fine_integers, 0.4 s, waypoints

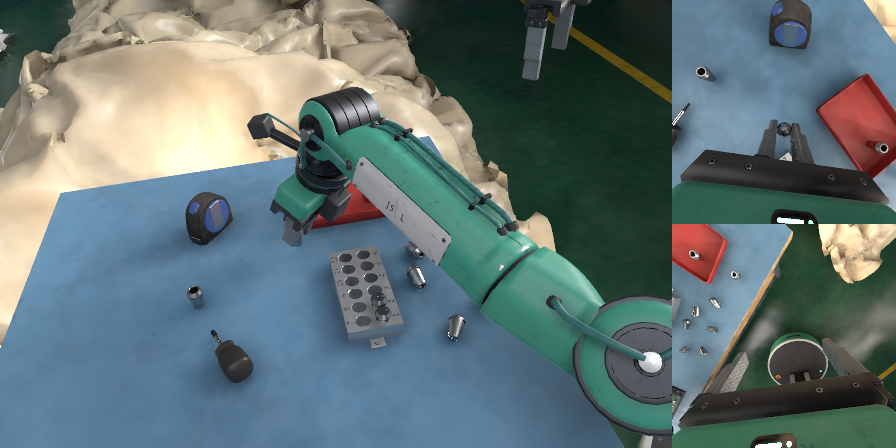R 603 27 219, 0 0 -100, 0 -100 0, 110. L 805 381 61, 42 1 -91, 0 -100 -1, 20. Camera 388 816 545, 49 -61 -62, -82 -57 -7
60257,2739,21938,31393,7,-34,11000,80456,38081,6079,-30600,34,-6747,1964

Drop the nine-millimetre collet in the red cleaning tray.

60258,2726,21939,31405,6,-16,11000,80694,37404,7950,-30601,39,-6722,0
